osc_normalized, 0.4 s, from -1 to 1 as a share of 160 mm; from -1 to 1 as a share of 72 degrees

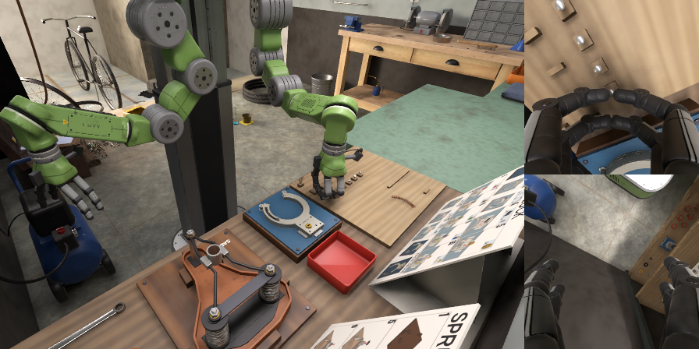R 69 -525 845, 0 0 -100, 87 50 0, 126, tips 18 -74 147, 18 74 147, -18 74 147, -18 -74 147. L 489 32 823, 0 0 -100, 86 -51 0, 3, tips 19 9 131, 18 -10 131, -18 -6 131, -18 7 131. Base. Camera 838 -564 1365, -59 57 -58, 69 72 1

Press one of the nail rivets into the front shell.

[0.000, 0.000, 0.000, 0.000, 0.000, 0.000, -1.00, 0.000, 0.000, 0.000, 0.000, 0.000, 0.000, 0.000, 0.000, 0.000, 0.000, 0.000, 0.000, -0.007, -0.001, 0.041, 0.001, 0.001, -0.010, 0.99, 0.000, -0.012, -0.004, 0.000, 0.014, -0.005, 0.000, 0.012, -0.008, 0.000, -0.022, -0.004, 0.000, 0.000, 0.000]
